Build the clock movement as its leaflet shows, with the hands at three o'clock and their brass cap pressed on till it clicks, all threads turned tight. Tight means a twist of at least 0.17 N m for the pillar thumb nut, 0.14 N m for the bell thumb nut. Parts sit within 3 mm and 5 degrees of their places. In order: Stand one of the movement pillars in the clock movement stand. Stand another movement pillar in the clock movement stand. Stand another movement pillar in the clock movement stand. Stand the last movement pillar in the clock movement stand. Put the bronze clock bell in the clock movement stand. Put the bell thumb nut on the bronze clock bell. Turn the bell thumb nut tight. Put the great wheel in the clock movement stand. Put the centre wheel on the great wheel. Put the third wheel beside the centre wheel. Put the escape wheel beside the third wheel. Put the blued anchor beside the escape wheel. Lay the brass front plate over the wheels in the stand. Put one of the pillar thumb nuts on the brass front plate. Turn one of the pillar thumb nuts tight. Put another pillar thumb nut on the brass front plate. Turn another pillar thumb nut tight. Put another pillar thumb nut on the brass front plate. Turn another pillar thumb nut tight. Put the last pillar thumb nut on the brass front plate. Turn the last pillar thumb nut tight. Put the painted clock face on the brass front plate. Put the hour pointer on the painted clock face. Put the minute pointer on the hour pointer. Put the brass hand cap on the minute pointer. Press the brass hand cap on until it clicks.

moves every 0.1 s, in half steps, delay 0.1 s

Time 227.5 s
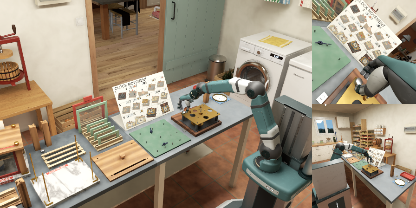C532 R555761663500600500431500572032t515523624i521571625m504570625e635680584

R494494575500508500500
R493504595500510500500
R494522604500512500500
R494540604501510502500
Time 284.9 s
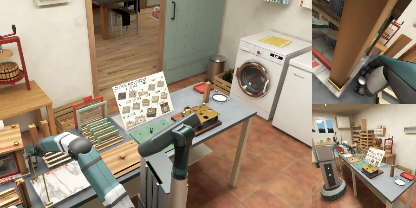C532 R339789552482598489444500583034t515522625i521571626m504572625e428699484

Rt500507500i500494500m500495500
Rt500506500i500494500m500495500
Rt500505500i500494500m500495500
Rt500501500i500499500m500495500
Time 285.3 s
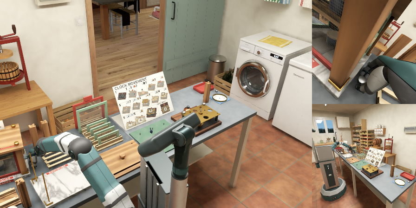C532 R339789552482598489444500583021t515529625i521565626m504566625e428699484

Rt500500499m500494500
Rt500507498i500495499m500499499
Rt501512497i500493498m500499499
hold
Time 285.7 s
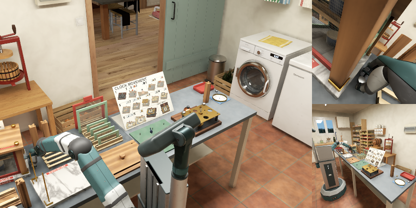C532 R339788552482598489444499583019t515529625i521564626m504562626e428699484

Rt501510498
Rt501509498m501497499
hold
hold
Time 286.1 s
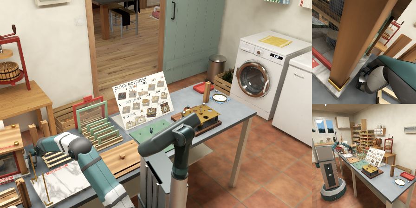C532 R339789552482598489444500583018t515531625i522563626m504564626e428699484

R500488500
R501472501i499494498
R506454503500502500500t501510497
R513444505i499493498
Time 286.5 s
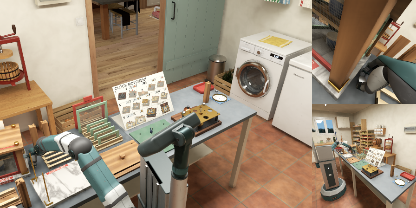C532 R339786552482598489445499583018t515531625i522563626m504564626e429698484

R514436506500502500500
R515432507500502500500m500496498
R517430509500504500500
R518428508
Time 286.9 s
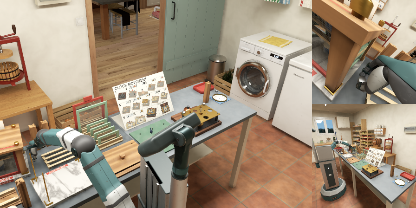C532 R342774553482598489446499584017t515531625i521563625m504564626e433694481

R520424509500502500500
R520420509500504500500
R524418510
R528416506499504499500
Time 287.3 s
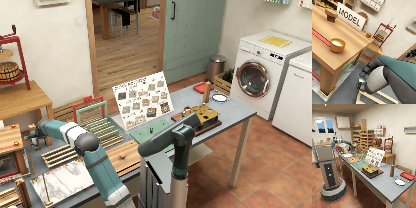C532 R346758555481598489448499585017t515531625i521563625m504563625e437689479

R533418497
R540424484500502500500
R547432469500502500500
R555442459
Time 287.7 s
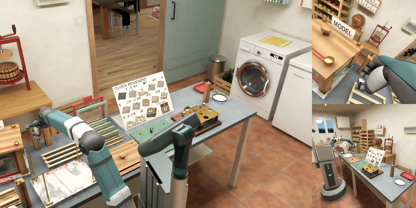C532 R352742554481598490450499587017t515531625i521563625m504563625e443684475

R555450453t502511497
R555456450i499493498
R549462453
R542468460
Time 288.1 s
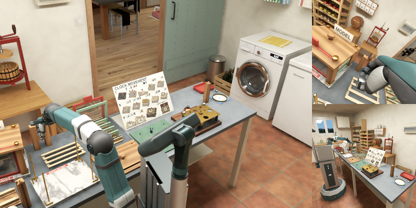C532 R363731545481598490451499587017t516531625i521563625m504563625e454676465

R525480477
hold
hold
hold
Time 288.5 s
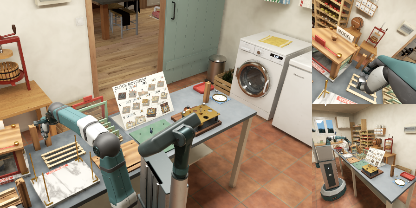C532 R369727539481598490451499587017t516531625i521563625m504563625e460673459

hold
B498500500
B494500501
B489500502
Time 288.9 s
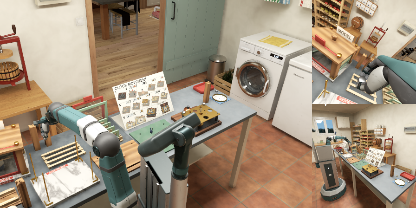C532 R369727540481598490450500587017t516531625i521563625m504563625e460673460

B484500503
B480500504
Rt500511497 B475500505
B471500506
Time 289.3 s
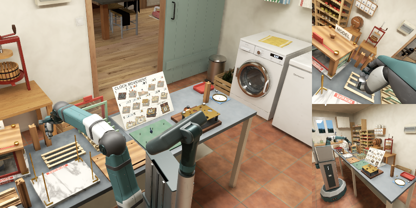C532 R375727542481598489450500586017t516531625i521563625m504563625e465673462

B467500507
B463500507
B458500508
B454500509
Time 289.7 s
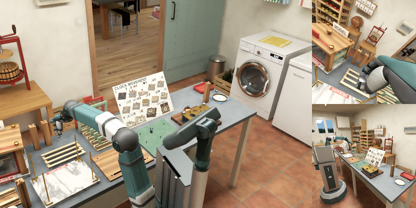C532 R386727546482598489448500586017t516531625i521563625m504563625e476673467

B451499510
B447499510
B444499509
B440500509
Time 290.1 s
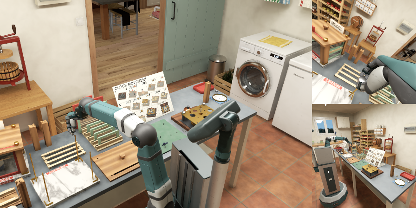C532 R402727551482598489446500584017t515531625i521563625m504563625e494673475

B438499511
B434499513
B432499513
B430499511
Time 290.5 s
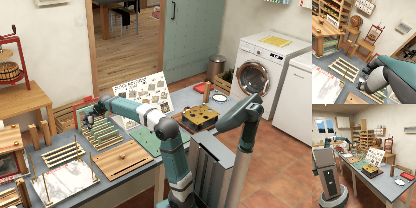C532 R422727560482598488443500582017t515531625i521563625m504563625e516673487

B427499513
B425499513
B423499513
B423499514
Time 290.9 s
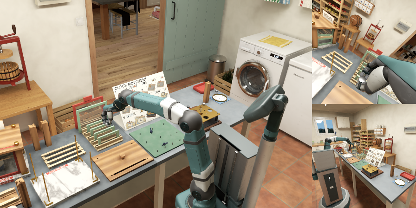C532 R445727571483598487440500580017t515531625i521563625m504563625e541673501

B421499514
B421499514
B420499514
B420499515
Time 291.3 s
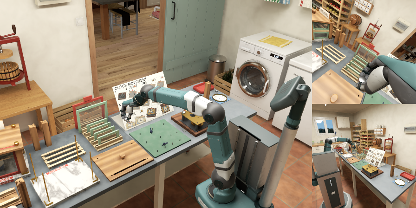C532 R469727583483598487437500578017t515531625i521563625m504563625e568673517

B419499515
B419499515
B420499515
B421499514
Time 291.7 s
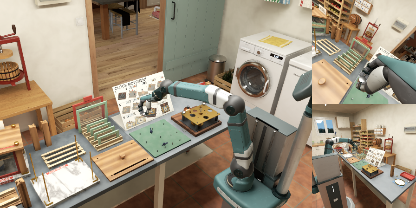C532 R493727596484598486434500575017t515531625i521563625m504563625e594673535

Rt499510497i500492498 B422499514
B423499514
B425499514
B427499513
